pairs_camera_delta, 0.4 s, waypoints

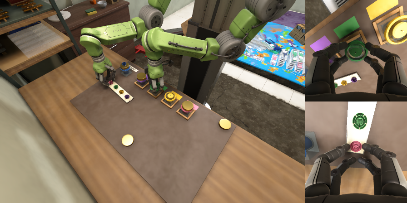R -257 -123 796, 3 58 82, -58 68 -46, 25, tips 19 -20 147, 18 21 147, -18 11 147, -18 -7 147. L 14 -84 721, 3 58 81, 30 77 -56, 37, tips 18 27 146, 18 -26 146, -18 -27 146, -18 27 146. Base. Camera 606, -3 -58 -81

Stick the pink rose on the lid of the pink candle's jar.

R: position x=+0 y=+0 z=+0 grip=-7 thumb thumb_x=+0 thumb_y=+5 thumb_z=-2 index index_x=+0 index_y=-5 index_z=-1 middle middle_x=+0 middle_y=-6 middle_z=-2 ring ring_x=+0 ring_y=+7 ring_z=-2 | L: position x=+0 y=+0 z=+0 grip=-15 thumb thumb_x=+0 thumb_y=-12 thumb_z=-3 index index_x=+1 index_y=+16 index_z=-5 middle middle_x=+1 middle_y=+17 middle_z=-5 ring ring_x=+1 ring_y=-16 ring_z=-4 | base forward=+0 left=+0 turn_left=+0.0
